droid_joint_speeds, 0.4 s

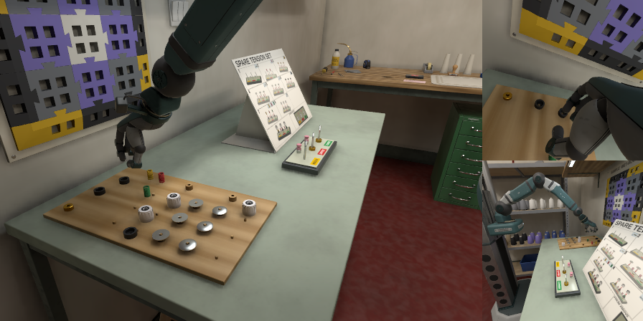R joints 9 54 81 5 26, 758 -78 85, 13 24 -96, 88 -48 -1, 16, tips 17 25 107, 17 68 108, 7 43 74. Torso joints 655. Base. Camera 316 395 375, 32 -85 -42, -93 -36 0

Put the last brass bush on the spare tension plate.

[-0.24, 0.46, -0.83, 0.37, -0.02, 0.83, 0.000, 0.000, 0.000, 0.000, 0.000, 0.000, 0.000, 0.000, 0.000, 0.000, 0.000, 0.000, 0.000]
